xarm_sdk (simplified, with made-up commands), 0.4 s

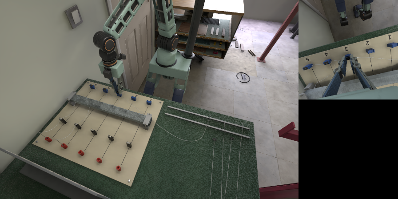R 433 -159 58, 0 0 -100, 0 100 0, 15. Base. Camera 873 201 644, -58 -23 -78, -35 94 -2
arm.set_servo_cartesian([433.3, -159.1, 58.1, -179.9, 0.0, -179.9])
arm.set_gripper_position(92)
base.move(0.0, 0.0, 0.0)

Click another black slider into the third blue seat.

arm.set_servo_cartesian([433.4, -159.2, 52.3, -179.9, 0.0, -179.9])
arm.set_gripper_position(0)
base.move(0.0, 0.1, 0.0)
